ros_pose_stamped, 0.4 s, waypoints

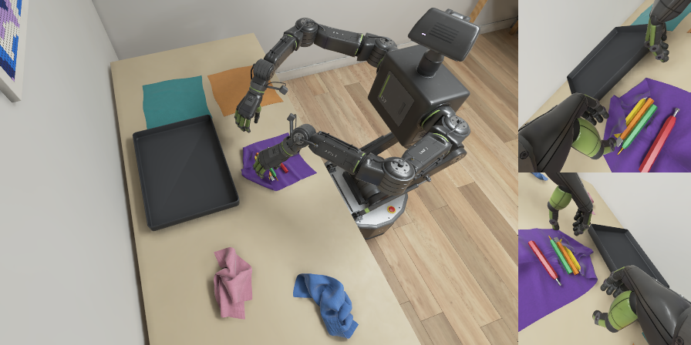R 618 -146 863, -1 1 -100, 82 57 -1, 39, tips 15 20 124, 21 74 126, 4 74 125, -13 75 121, -27 76 109. L 622 60 853, 0 -1 -100, -98 20 0, 38, tips 15 -20 124, 21 -73 126, 4 -73 125, -12 -74 122, -28 -76 109. Base. Camera 861 637 1835, -17 -49 -85, -95 32 0
right_pose: {position: {x: 0.6184, y: -0.1460, z: 0.8626}, orientation: {x: -0.463, y: -0.886, z: -0.001, w: 0.008}}
right_gripper: {position: 0.0393}
right_thumb: {thumb_x: 0.0149, thumb_y: 0.0197, thumb_z: 0.1241}
right_index: {index_x: 0.0208, index_y: 0.0741, index_z: 0.1256}
right_middle: {middle_x: 0.0037, middle_y: 0.0740, middle_z: 0.1252}
right_ring: {ring_x: -0.0128, ring_y: 0.0749, ring_z: 0.1214}
right_little: {little_x: -0.0272, little_y: 0.0764, little_z: 0.1092}
left_pose: {position: {x: 0.6216, y: 0.0600, z: 0.8530}, orientation: {x: 0.632, y: -0.775, z: 0.003, w: 0.003}}
left_gripper: {position: 0.0378}
left_thumb: {thumb_x: 0.0147, thumb_y: -0.0204, thumb_z: 0.1242}
left_index: {index_x: 0.0213, index_y: -0.0733, index_z: 0.1255}
left_middle: {middle_x: 0.0040, middle_y: -0.0732, middle_z: 0.1253}
left_ring: {ring_x: -0.0125, ring_y: -0.0737, ring_z: 0.1217}
left_little: {little_x: -0.0277, little_y: -0.0758, little_z: 0.1090}
base: {forward: 0.0000, left: 0.0000, turn_left: 0.000}

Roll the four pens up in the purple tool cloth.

right_pose: {position: {x: 0.6177, y: -0.1463, z: 0.8632}, orientation: {x: -0.463, y: -0.886, z: -0.001, w: 0.008}}
right_gripper: {position: 0.0396}
right_thumb: {thumb_x: 0.0151, thumb_y: 0.0202, thumb_z: 0.1241}
right_index: {index_x: 0.0208, index_y: 0.0742, index_z: 0.1256}
right_middle: {middle_x: 0.0037, middle_y: 0.0735, middle_z: 0.1251}
right_ring: {ring_x: -0.0127, ring_y: 0.0750, ring_z: 0.1214}
right_little: {little_x: -0.0273, little_y: 0.0761, little_z: 0.1092}
left_pose: {position: {x: 0.6197, y: 0.0396, z: 0.8277}, orientation: {x: 0.657, y: -0.753, z: 0.003, w: 0.003}}
left_gripper: {position: 0.0375}
left_thumb: {thumb_x: 0.0146, thumb_y: -0.0207, thumb_z: 0.1242}
left_index: {index_x: 0.0213, index_y: -0.0736, index_z: 0.1255}
left_middle: {middle_x: 0.0040, middle_y: -0.0738, middle_z: 0.1252}
left_ring: {ring_x: -0.0125, ring_y: -0.0735, ring_z: 0.1218}
left_little: {little_x: -0.0276, little_y: -0.0762, little_z: 0.1090}
base: {forward: 0.0001, left: -0.0002, turn_left: 0.000}
